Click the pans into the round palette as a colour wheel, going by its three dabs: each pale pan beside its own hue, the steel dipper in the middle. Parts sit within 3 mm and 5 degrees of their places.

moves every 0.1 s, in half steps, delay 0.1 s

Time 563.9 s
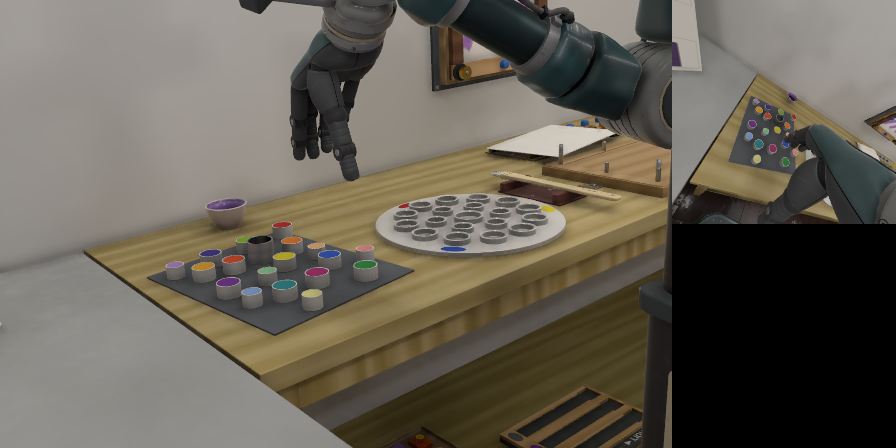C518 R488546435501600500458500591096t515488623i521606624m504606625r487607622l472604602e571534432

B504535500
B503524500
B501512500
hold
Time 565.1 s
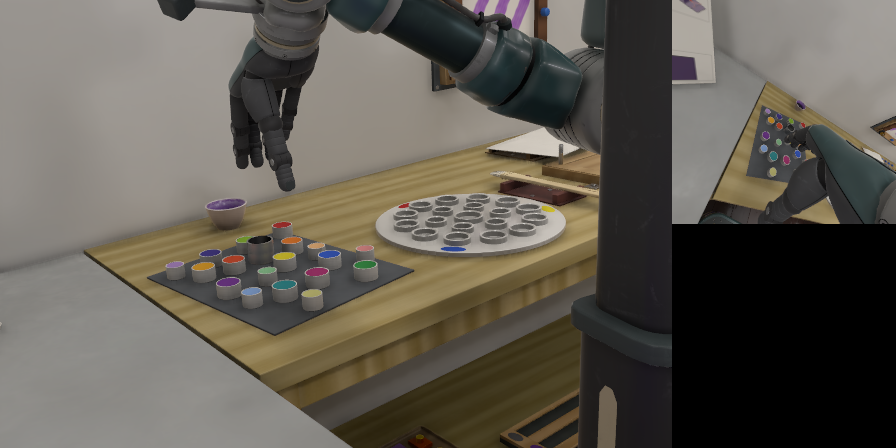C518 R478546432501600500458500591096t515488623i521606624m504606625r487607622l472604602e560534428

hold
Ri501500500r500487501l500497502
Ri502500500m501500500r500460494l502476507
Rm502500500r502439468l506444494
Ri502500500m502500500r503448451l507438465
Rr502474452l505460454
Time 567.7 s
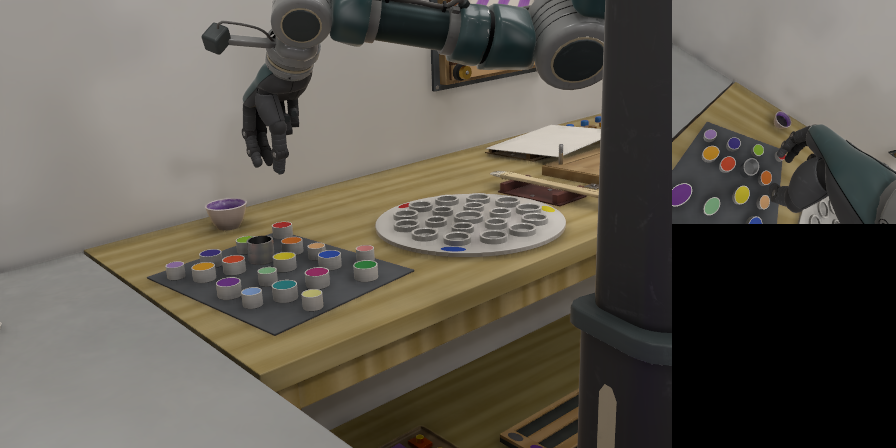C518 R473560499501600500453501588039t515520625i524574625m506574625r490540566l479539560e567521479

R491532594502496501500
R493530579
R495528560e495484520
R496524535
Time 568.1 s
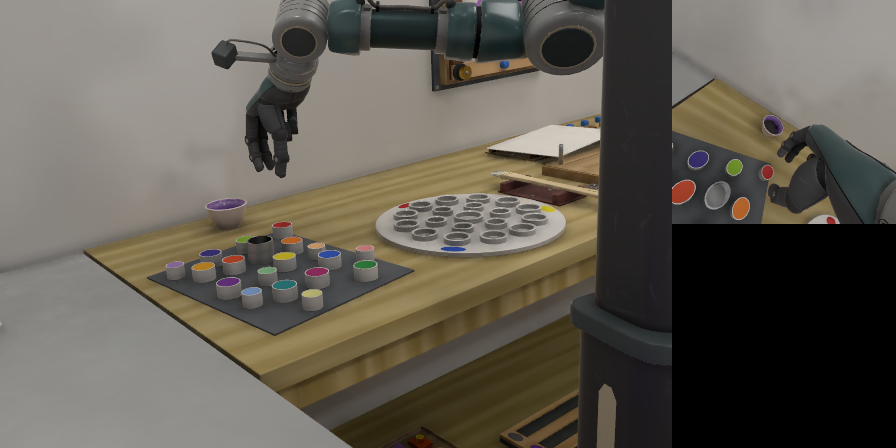C518 R472565516501600500451501587039t515520624i524574625m506574625r490540566l479539560e566519483

R497520517502498501500
R498512503
hold
hold
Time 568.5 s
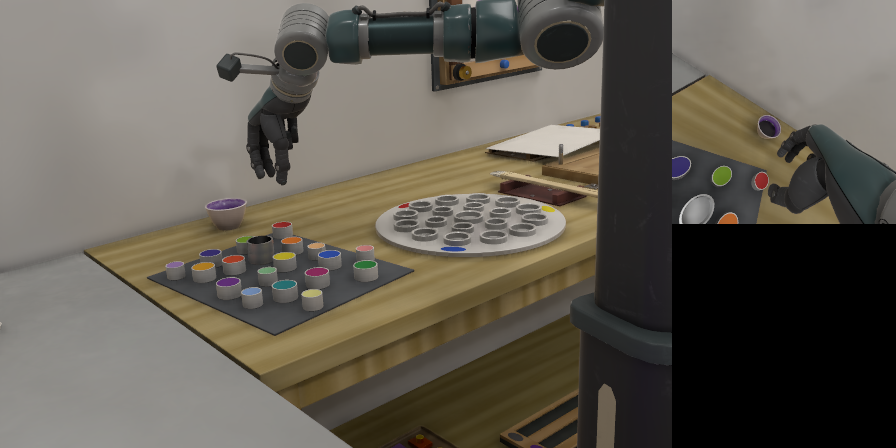C518 R471569521500600500450500587039t515520624i524574625m506574625r490540566l479539560e566518484

R499500497
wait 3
R499498495
hold
hold
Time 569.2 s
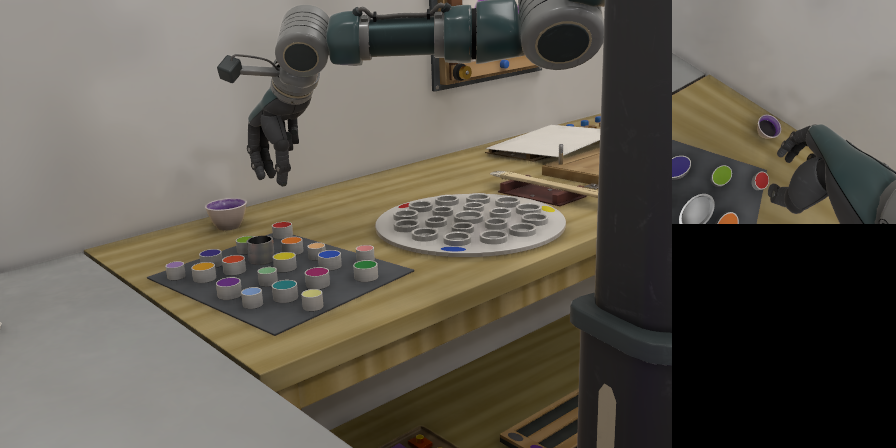C518 R471569521500600500450500587039t515520624i524574625m506574625r490540566l479539560e566518484

hold
R503508499
R506518501
R506532501
R503540499
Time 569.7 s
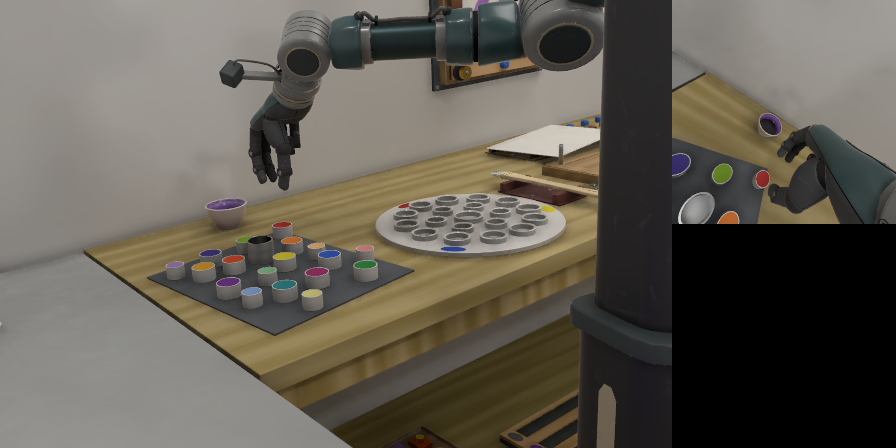C518 R472573521500600500450500587039t515520624i524574625m506574625r490540566l479539560e566518484

R499546497
R499546497
R499536497
R499522497
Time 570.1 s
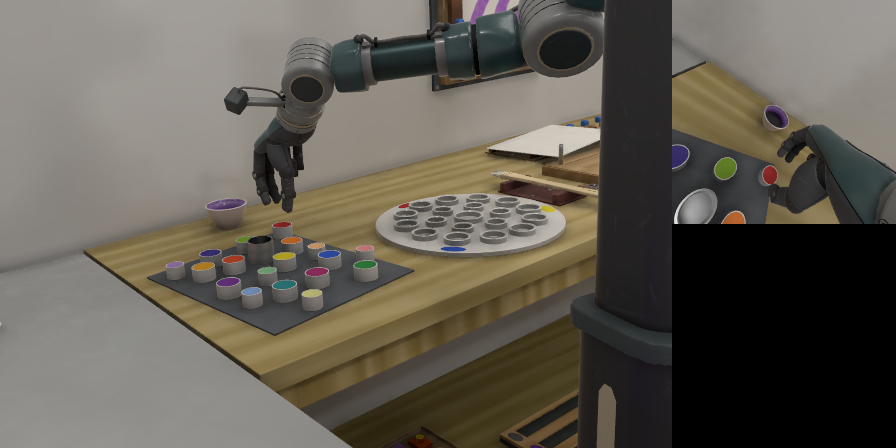C518 R473582521500600500450500587039t515520624i524574625m506574625r490540566l479539560e565520481

R499510497
R501506498
hold
hold
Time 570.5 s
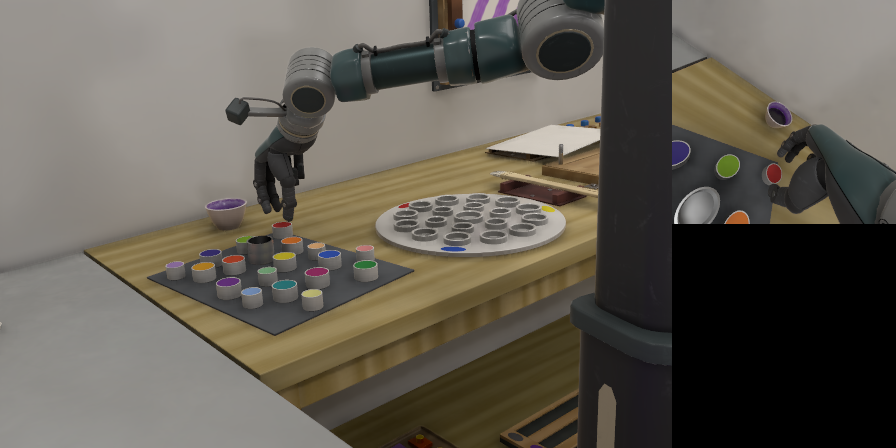C518 R473583521500600500450500587039t515520624i524574625m506574625r490540566l479539560e565520481

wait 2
R498510499
R500520500
R501528498
R499528497
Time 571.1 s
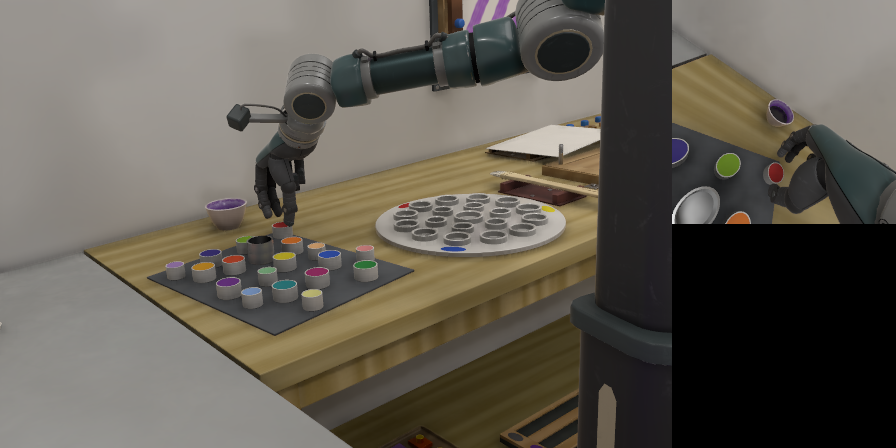C518 R473587522500600500450500587039t515520624i524574625m506574625r490540566l479539560e564521480

R500526496
R499520497
R499516497
R498510499
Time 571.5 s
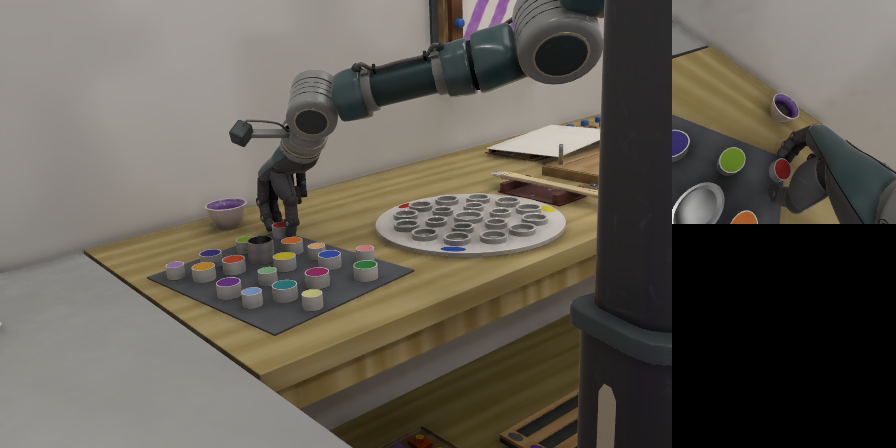C518 R473591522500600500450500587039t515520624i524574625m506574625r490540566l479539560e563521478

R499506497
hold
hold
R501498498
R501492498
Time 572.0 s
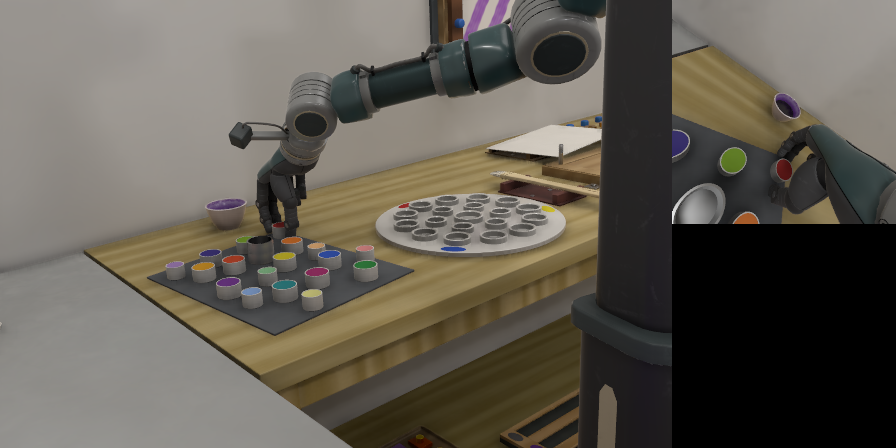C518 R473591522500600500450500587039t515520624i524574625m506574625r490540566l479539560e562521478

R501490498
Rt500503500i500497500m500497500
R501496498t500505500i500495500m500495500
R498496499t500505500i500495500
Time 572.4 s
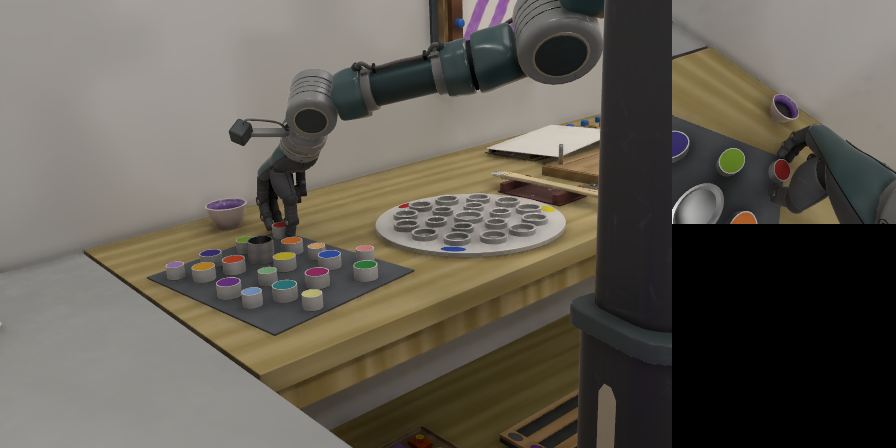C518 R473590522500600500450500587035t515522624i524571625m506571625r490540566l479539560e563521479

R498496499t500504500i500495500m500495500
Rt500504500i500495500m500495500e499494506
Rt500504500i500496500m500495500
Rt500502499i500498499m500499499
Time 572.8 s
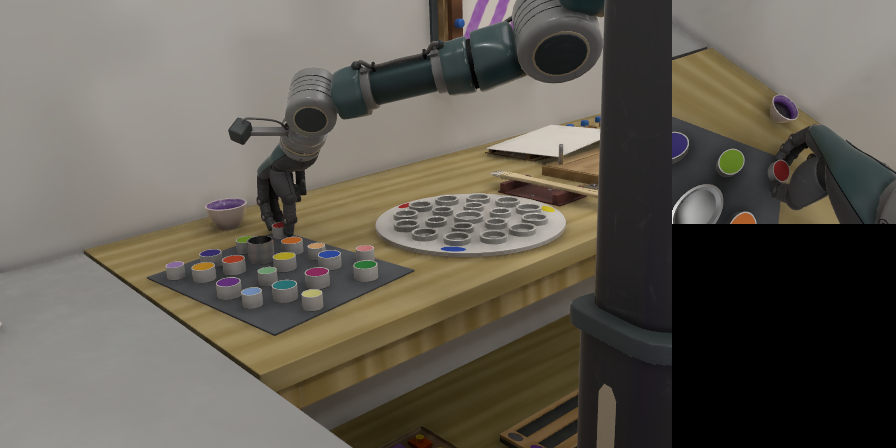C518 R473590522500600500450500587027t515525624i524567626m506567626r490540566l479539560e563521479

Rt501511497i499495498m500496498r500501498l500501498
R499496497t501519494i499492497m500493496r500500497l500500497
R499486497t502521494i499491498m500491497l501500497
R501474498i499490497r500500497l501500497
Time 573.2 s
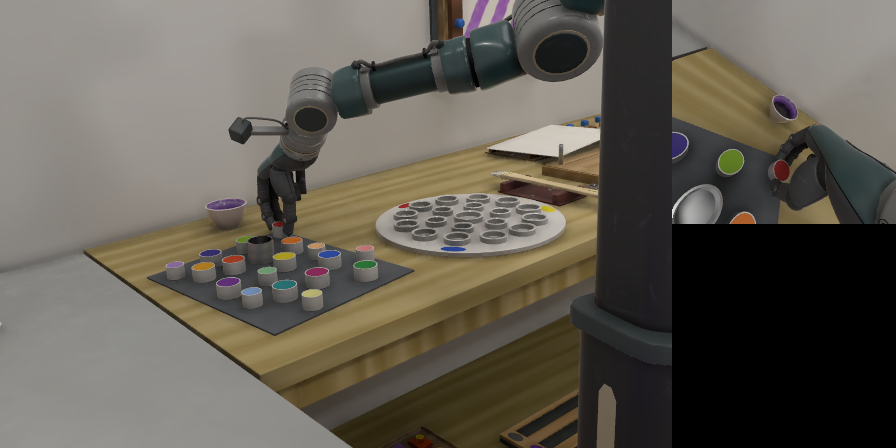C518 R473589522500600500450500587024t515527624i524566625m506566625r490540564l479539557e563520480

R509456501500502500500m500490497r500500497
R525446505500504500500l500500498
R553448517500504500500r500500497l500500498
R580458526500504500500e580492526
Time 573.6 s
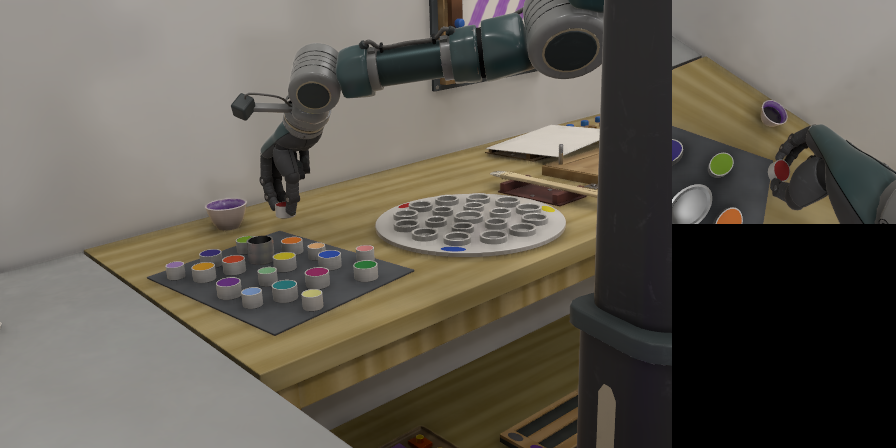C518 R477579523500600500452500588023t515527624i524565625m507566625r490540560l479539554e570520482

R599472532500504500500r500501497l500501498
R604482533500504500500
R604494533498504499500
R602498532r500501498l500501499
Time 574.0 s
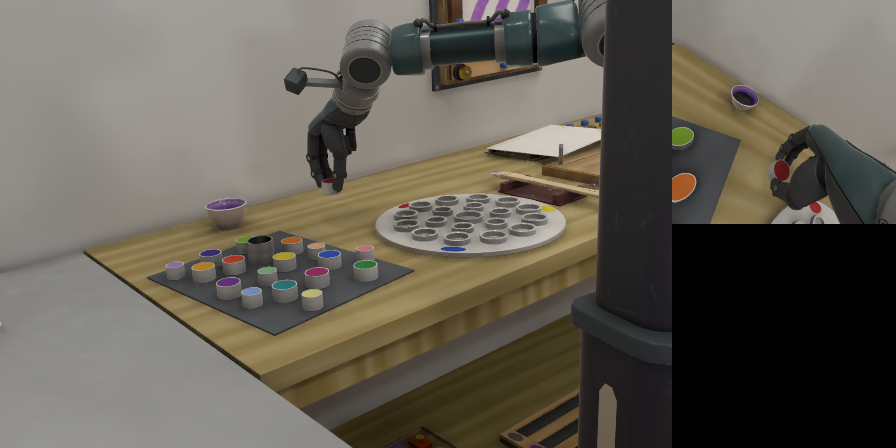C518 R495575529500600500454500589023t515527624i524565625m507566625r490541558l479540553e584519485

R602504532500504500500e585478506
R599506532
R594512529500504500500r499501499l500501499
R583518525500504500500
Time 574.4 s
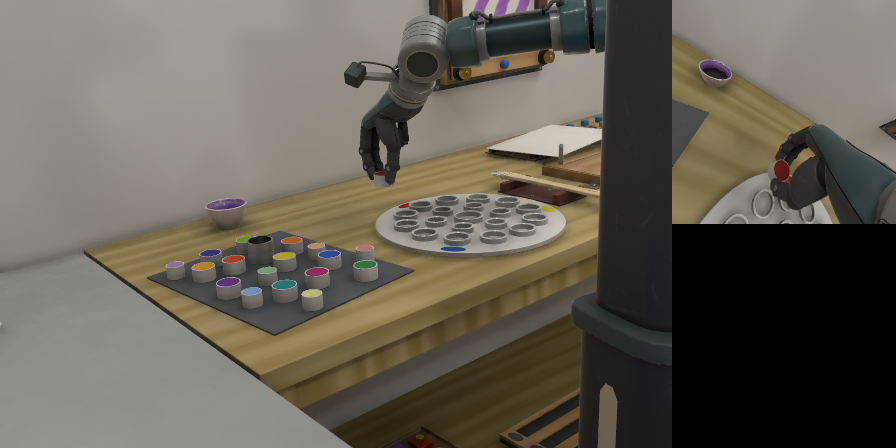C518 R518577537500600500456500590023t515527624i524565625m507566625r490542556l478541551e605514485

R562524517
R541526513501502498500
R520524505501502498500
R506520501
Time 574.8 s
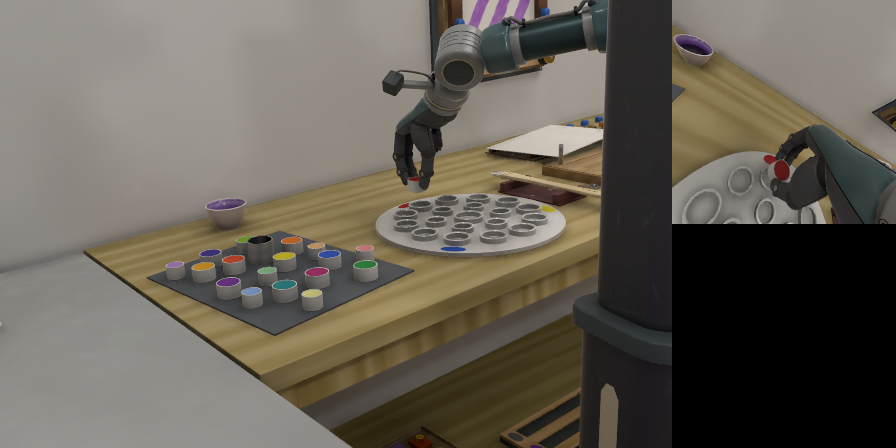C518 R528582540500600500458500591023t515527624i524565625m507566625r490542556l478542551e611513484

R499512497
hold
R499502497
hold
